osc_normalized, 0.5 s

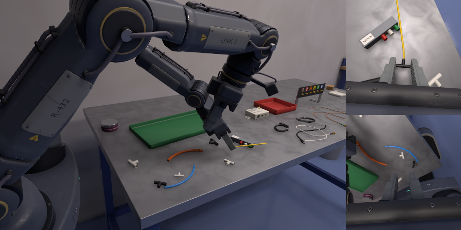R 521 -113 187, -29 21 -93, -45 -89 -6, 20. L 682 11 34, 56 -13 -82, -23 -97 0, 28. Camera 255 -583 427, 31 87 -38, 95 -32 3

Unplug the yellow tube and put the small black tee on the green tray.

[0.162, 0.090, -0.181, 0.062, 0.129, -0.170, 0.63, -0.564, -0.082, 0.215, -0.013, 0.006, -0.537, 1.00]
